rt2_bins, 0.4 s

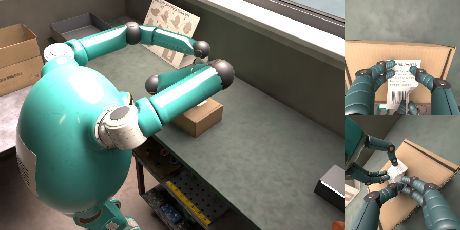R 457 -19 124, 72 2 -69, -46 -74 -50, 0, tips 0 -6 143, 12 5 145, -12 3 143. L 536 0 107, 0 0 -100, 9 -100 0, 30, tips 0 24 145, 12 -23 146, -12 -23 147. Base. Camera -275 -849 982, 47 60 -64, 79 -62 0

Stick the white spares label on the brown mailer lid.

0 128 128 128 128 128 128 242 128 119 129 128 137 128 128 136 129 128 128 128 128 128 128 194 128 128 128 128 128 128 128 129 128 128 128 128
